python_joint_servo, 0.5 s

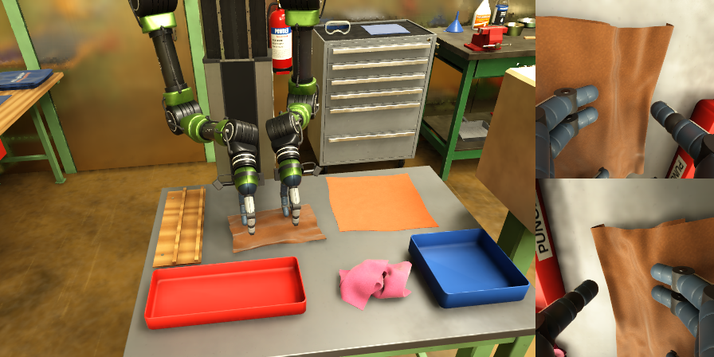R joints -39 8 99 -29 -56 -147, 549 70 903, 30 4 -95, -94 -18 -30, 50, tips 0 -34 145, 12 33 147, -12 33 147. L joints -12 -11 119 -23 -54 -153, 512 182 901, 30 4 -95, 93 18 30, 49, tips 0 34 146, 12 -33 147, -12 -33 147. Torso joints 658. Base. Camera 1353 162 1560, -84 -4 -54, -3 100 -4
right.servo_j([-0.675, 0.138, 1.722, -0.510, -0.977, -2.569])
right.gripper.move(0.050)
right.move_thumb(0.000, -0.034, 0.145)
right.move_index(0.012, 0.033, 0.147)
right.move_middle(-0.012, 0.033, 0.147)
left.servo_j([-0.206, -0.192, 2.072, -0.403, -0.946, -2.666])
left.gripper.move(0.049)
left.move_thumb(0.000, 0.034, 0.146)
left.move_index(0.012, -0.033, 0.147)
left.move_middle(-0.012, -0.033, 0.147)
torso.move(0.658)
base.move(0.000, 0.000, 0.000)

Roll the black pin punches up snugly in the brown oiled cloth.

right.servo_j([-0.679, 0.125, 1.708, -0.521, -0.956, -2.550])
left.servo_j([-0.208, -0.196, 2.056, -0.410, -0.927, -2.655])
left.gripper.move(0.050)
